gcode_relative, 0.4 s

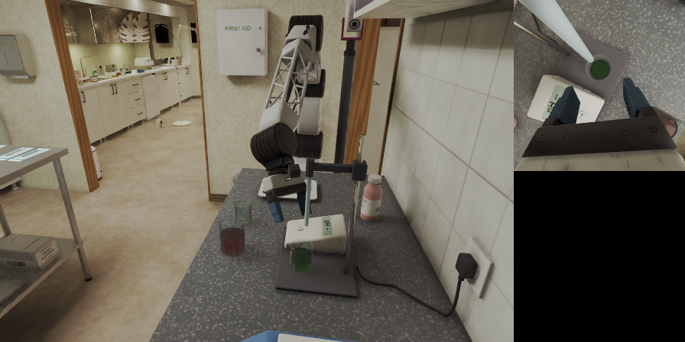R 987 -36 144, 46 32 -83, 57 -82 0, 71. Camera 1686 -12 553, -91 -15 -39, -16 99 -1

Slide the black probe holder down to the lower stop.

G91 G1 X-3.2 Y-2.6 Z89.8 A-2.0 B2.7 C-0.1 S26.6
